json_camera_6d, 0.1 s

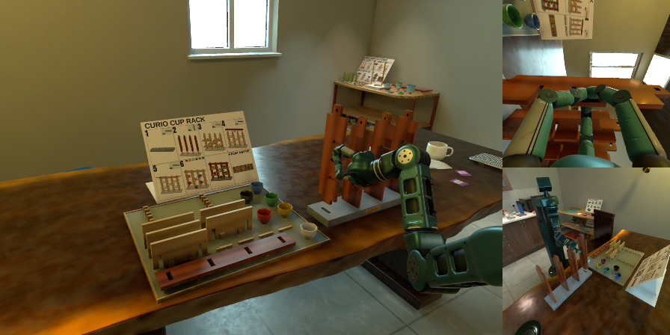R 263 -36 1032, -44 -34 83, 44 -89 -13, 3, tips 0 -6 147, 6 3 149, -15 9 152. Base. Camera 605, 2 -92 -39
{"arm": {"position": [0.263, -0.036, 1.032], "rotation": [-0.781, -0.310, -0.542, 0.443, -0.886, -0.132], "gripper": 0.003, "thumb": [0.000, -0.006, 0.147], "index": [0.006, 0.003, 0.149], "middle": [-0.015, 0.009, 0.152]}, "base": [0.000, 0.000, 0.000]}

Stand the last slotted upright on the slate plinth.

{"arm": {"position": [0.263, -0.026, 1.036], "rotation": [-0.780, -0.308, -0.544, 0.444, -0.886, -0.135], "gripper": 0.025, "thumb": [0.000, 0.012, 0.135], "index": [-0.022, -0.012, 0.123], "middle": [0.022, -0.013, 0.120]}, "base": [0.000, 0.000, 0.000]}
